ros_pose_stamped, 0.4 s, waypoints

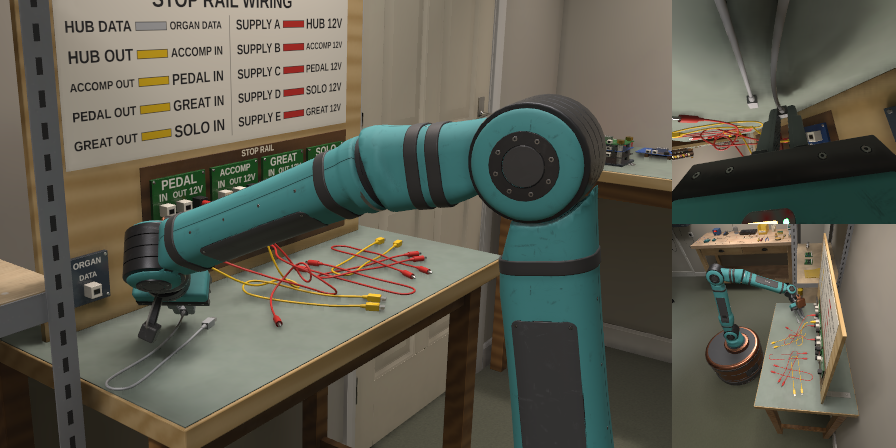R 742 -119 896, 38 -67 -64, 87 50 -1, 12. Base. Camera -80 788 1374, 49 -83 -27, -86 -51 1
pose: {position: {x: 0.7421, y: -0.1185, z: 0.8961}, orientation: {x: 0.451, y: 0.784, z: -0.215, w: 0.368}}
gripper: {position: 0.0119}
base: {forward: 0.0000, left: 0.0000, turn_left: 0.000}

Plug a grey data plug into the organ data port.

pose: {position: {x: 0.7292, y: -0.0870, z: 0.9347}, orientation: {x: 0.301, y: 0.848, z: -0.144, w: 0.412}}
gripper: {position: 0.0000}
